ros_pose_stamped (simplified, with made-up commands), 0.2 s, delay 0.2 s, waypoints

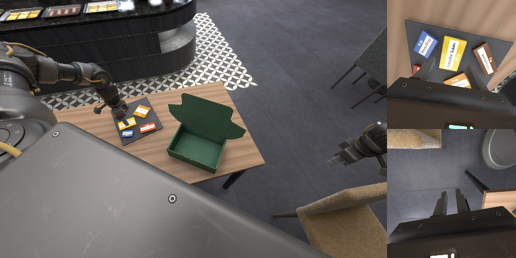R 545 -385 170, 0 0 -100, -76 66 0, 20. L 390 593 68, 1 0 -100, 60 80 0, 75. Base. Head 26 58. Camera 112 30 749, 48 23 -85, 44 -90 0
right_pose: {position: {x: 0.5451, y: -0.3848, z: 0.1699}, orientation: {x: 0.415, y: -0.910, z: 0.002, w: 0.000}}
right_gripper: {position: 0.0205}
left_pose: {position: {x: 0.3897, y: 0.5929, z: 0.0675}, orientation: {x: 0.315, y: 0.949, z: 0.000, w: 0.003}}
left_gripper: {position: 0.0754}
base: {forward: 0.0000, left: 0.0000, turn_left: 0.000}
head: {pan: 0.453, tilt: 1.014}

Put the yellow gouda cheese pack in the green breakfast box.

right_pose: {position: {x: 0.5446, y: -0.3852, z: 0.1698}, orientation: {x: 0.421, y: -0.907, z: 0.003, w: 0.000}}
left_pose: {position: {x: 0.3868, y: 0.5947, z: 0.0564}, orientation: {x: 0.320, y: 0.947, z: -0.002, w: 0.000}}
base: {forward: 0.0002, left: 0.0000, turn_left: -0.001}
